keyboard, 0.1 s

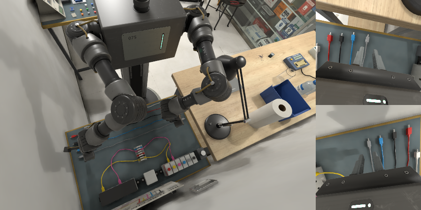R -293 959 94, -29 95 -14, -43 0 90, 26. L 239 959 309, 39 91 14, 34 0 -94, 26. Base. Camera 1020, 10 92 39, 99 -11 0

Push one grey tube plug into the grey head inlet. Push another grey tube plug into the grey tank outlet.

L> w1
